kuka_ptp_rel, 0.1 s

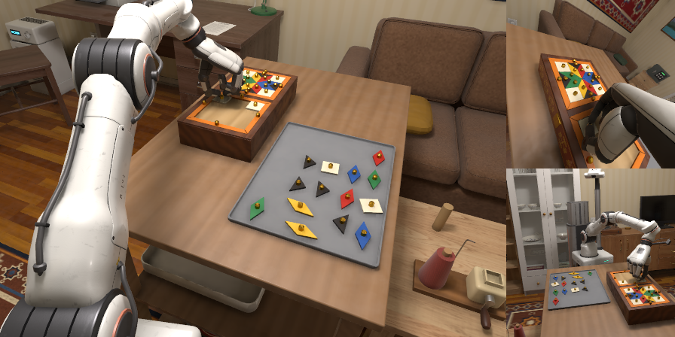R joints -7 52 45 -60 89 55, 838 -18 85, -2 4 -100, 39 -92 -5, 0, tips 24 52 155, 26 79 157, 9 62 100, -14 58 89, -30 56 80. Torso joints 342. Base. Camera -87 -218 578, 77 8 -63, 13 -99 3

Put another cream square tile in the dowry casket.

SET_thumb({thumb_x -0.2, thumb_y -1.4, thumb_z 1.0})
